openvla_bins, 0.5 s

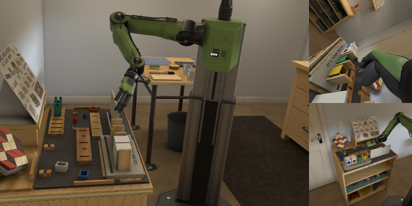R -155 21 1449, -53 85 7, 13 16 -98, 21, tips 15 29 124, 24 65 126, 6 65 125, -10 40 66. Base. Camera 701, 8 -94 -34

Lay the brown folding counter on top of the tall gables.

129 117 124 128 128 128 56 128 128 128 128 128 128 128 128 128 128 128 128 128 128 128
